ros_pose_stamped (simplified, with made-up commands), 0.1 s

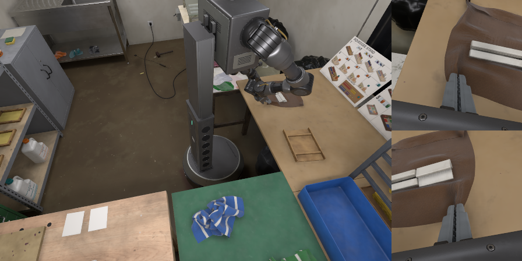R 356 -95 864, 69 -17 -70, -24 -97 -1, 2. L 423 99 865, 69 -17 -70, -24 -97 0, 2. Base. Camera -466 -911 1864, 21 60 -77, 93 -37 -4
right_pose: {position: {x: 0.3556, y: -0.0948, z: 0.8637}, orientation: {x: 0.915, y: -0.114, z: 0.384, w: 0.045}}
right_gripper: {position: 0.0019}
left_pose: {position: {x: 0.4226, y: 0.0993, z: 0.8645}, orientation: {x: 0.916, y: -0.114, z: 0.382, w: 0.047}}
left_gripper: {position: 0.0018}
base: {forward: 0.0000, left: 0.0000, turn_left: 0.000}

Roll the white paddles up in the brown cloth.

right_pose: {position: {x: 0.3650, y: -0.0969, z: 0.8800}, orientation: {x: 0.929, y: -0.116, z: 0.349, w: 0.043}}
right_gripper: {position: 0.0008}
left_pose: {position: {x: 0.4305, y: 0.0975, z: 0.8815}, orientation: {x: 0.929, y: -0.116, z: 0.348, w: 0.042}}
left_gripper: {position: 0.0000}
base: {forward: 0.0002, left: 0.0000, turn_left: 0.000}
